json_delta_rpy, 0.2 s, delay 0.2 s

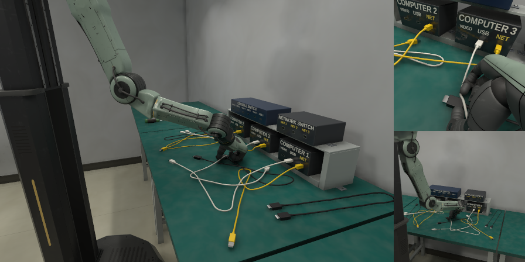R 583 49 798, -19 41 -89, 93 37 -3, 14, tips 22 33 128, 23 80 129, 8 53 89, -13 48 79. Base. Camera 392 -838 1211, 6 95 -30, 100 -7 -2

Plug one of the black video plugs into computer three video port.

{"arm": {"grip": 0.00, "thumb": {"thumb_x": 1.6, "thumb_y": 9.5, "thumb_z": -5.1}, "index": {"index_x": 1.9, "index_y": -9.4, "index_z": -5.8}, "middle": {"middle_x": 0.0, "middle_y": 0.1, "middle_z": -3.8}, "ring": {"ring_x": 0.0, "ring_y": 0.1, "ring_z": -2.0}}}
